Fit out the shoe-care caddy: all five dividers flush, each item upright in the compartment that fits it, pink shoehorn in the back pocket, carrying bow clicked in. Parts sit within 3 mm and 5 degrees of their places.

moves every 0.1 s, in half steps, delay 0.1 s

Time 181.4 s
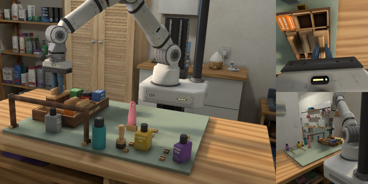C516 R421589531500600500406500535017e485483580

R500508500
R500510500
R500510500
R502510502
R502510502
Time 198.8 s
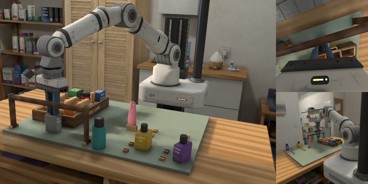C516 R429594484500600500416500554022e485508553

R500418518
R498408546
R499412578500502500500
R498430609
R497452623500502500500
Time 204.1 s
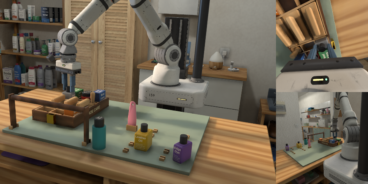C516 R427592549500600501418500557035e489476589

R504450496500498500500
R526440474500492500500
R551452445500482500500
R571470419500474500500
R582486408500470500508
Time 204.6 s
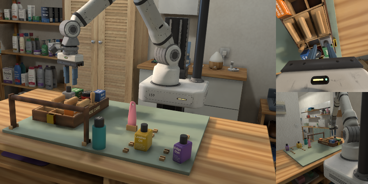C516 R432582544500600501414500552035e495472589

R588498406500468500500
R588502406500468500500
R588502406500468498500
R586504406500470498500
R586504404498470498500
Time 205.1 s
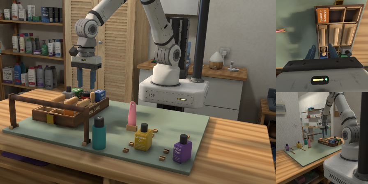C516 R454581521500600501404500527043e505471580

R588504404498468500500
R588504406498468500500
R588506406500468500500
R586508404500470498500
R586508406500470498500
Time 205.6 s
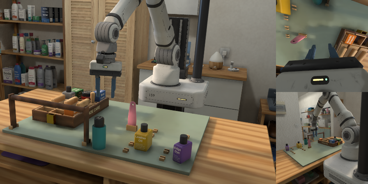C516 R476582497500600501400500500043e513475568

R586508406498468498500
R588510406498468500500
R588512406498468500500
R584514408500470500500
R568514426500476500500
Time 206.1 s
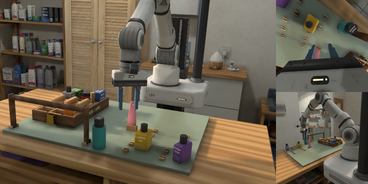C516 R498585473500600501404500472043e521484553

R550514447500482498500
R529510469498490498500
R515508485498494500500
R505504493498498500500
R502502498
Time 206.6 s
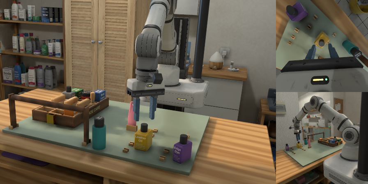C516 R509588461500600501409500459043e526492545

hold
hold
hold
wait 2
R500520502500502500500
R500538502
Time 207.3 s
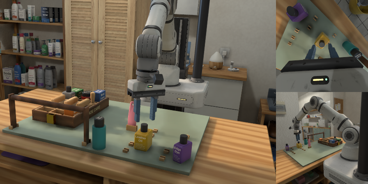C516 R510588460500600500409500459043e526492545

R500544500
R500532498500502500500
R500520502
R500510502
R500502500
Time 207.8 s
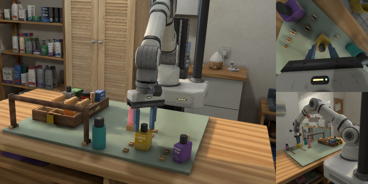C516 R510597461500600501408500460043e525496542

hold
R500500500500500500475
hold
hold
R500498500
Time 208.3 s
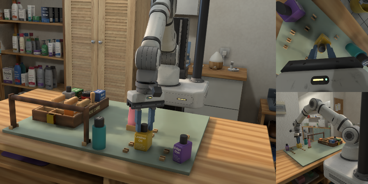C516 R510597461500600501408500460027e525496542

hold
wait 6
R500496502
hold
hold
hold
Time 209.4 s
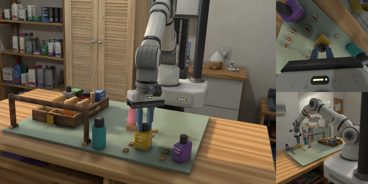C516 R510597461500600501408500460022e525495542

R500484500
R494468503500502500500
R473458514500514500500
R449458531500528500500
R424456545500542500500
R408454554500550500500
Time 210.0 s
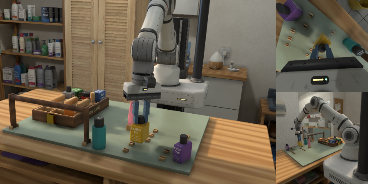C516 R505590463500600501405500469022e523492546

R401456557500554500500
R397460557500556500500
R397462559502556500500
R399462559502556500500
R399464557500556502500
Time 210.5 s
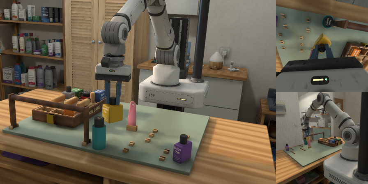C516 R480579477501600500401501515022e513484556

R399464557500556502500
R397466559500556500500
R397466559500556500500
R397468559500556500500
R397470557500556502500
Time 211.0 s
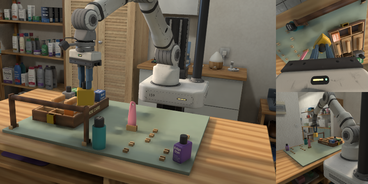C516 R454571492501600500420500560022e502481565

R397474559500556500500
R401486557500554500500
R427528541500540500500
R462572521502522502500
R489584507
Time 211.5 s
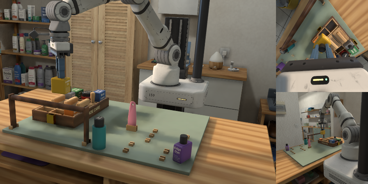C516 R430568505501600500455501589022e491484570

R498566502
R500540502
R502524500
hold
R500502500
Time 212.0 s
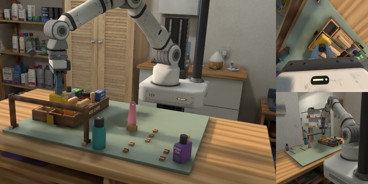C516 R428583506500600501458499591022e488489568

hold
hold
hold
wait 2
R502500500
R502502500
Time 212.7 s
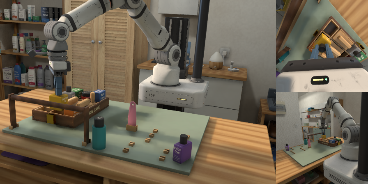C516 R428583506500600501458499591022e488489568

R500504500498500500500
R500508500
R500510500
R500510500
R500510500
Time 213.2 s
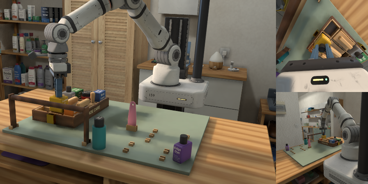C516 R428585506500600500458500591022e488489568

R500512502
R500512502
R500510500
R500510500
R502510500
